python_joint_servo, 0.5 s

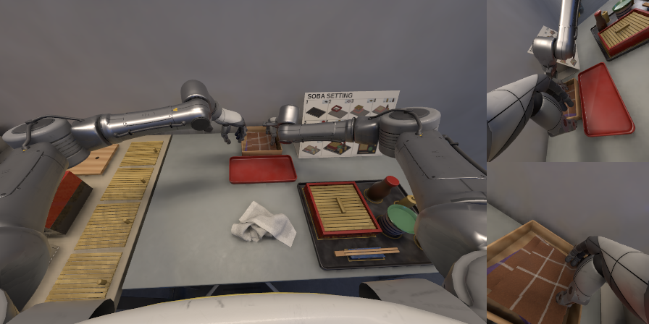R joints 70 45 -92 83 42 -44 82, 782 -176 862, 0 7 -100, 100 0 0, 67, tips 12 9 134, 25 93 135, 6 92 135, -11 93 131. L joints 68 44 -67 110 68 -55 9, 631 7 993, 8 2 -100, -34 94 -1, 26, tips 15 -30 134, 25 -72 136, 6 -72 135, -11 -72 131. Torso joints 759. Base. Head -3 50. Camera 134 -4 1452, 64 -3 -77, -5 -100 0
right.servo_j([1.218, 0.777, -1.606, 1.449, 0.733, -0.767, 1.425])
right.gripper.move(0.067)
right.move_thumb(0.012, 0.009, 0.134)
right.move_index(0.025, 0.093, 0.135)
right.move_middle(0.006, 0.092, 0.135)
right.move_ring(-0.011, 0.093, 0.131)
left.servo_j([1.185, 0.770, -1.169, 1.924, 1.194, -0.956, 0.155])
left.gripper.move(0.026)
left.move_thumb(0.015, -0.030, 0.134)
left.move_index(0.025, -0.072, 0.136)
left.move_middle(0.006, -0.072, 0.135)
left.move_ring(-0.011, -0.072, 0.131)
torso.move(0.759)
base.move(0.000, 0.000, 0.000)
head.move(-0.051, 0.873)

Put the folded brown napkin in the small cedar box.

right.servo_j([1.197, 0.758, -1.604, 1.420, 0.714, -0.753, 1.427])
right.move_thumb(0.011, 0.009, 0.134)
right.move_middle(0.006, 0.093, 0.135)
head.move(-0.050, 0.873)
